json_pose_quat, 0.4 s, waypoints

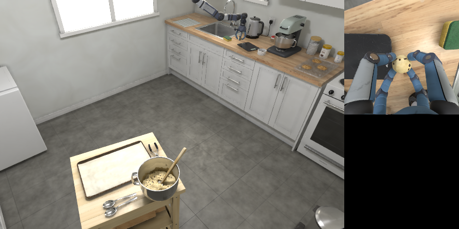R 452 -305 977, -1 0 -100, 86 51 -1, 40, tips 0 -28 147, 29 1 147, 0 28 147, -28 0 147. Base. Camera -1870 -1939 2022, 49 61 -62, 78 -63 0
{"arm": {"position": [0.452, -0.305, 0.977], "rotation": [0.003, -0.495, -0.869, 0.002], "gripper": 0.040, "thumb": [0.000, -0.028, 0.147], "index": [0.029, 0.001, 0.147], "middle": [0.000, 0.028, 0.147], "ring": [-0.028, 0.000, 0.147]}, "base": [0.000, 0.000, 0.000]}

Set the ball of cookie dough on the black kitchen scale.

{"arm": {"position": [0.452, -0.305, 0.978], "gripper": 0.025, "thumb": [0.000, -0.025, 0.146], "index": [0.025, 0.000, 0.146], "middle": [0.000, 0.025, 0.146], "ring": [-0.025, 0.000, 0.146]}, "base": [-0.001, -0.018, 0.000]}
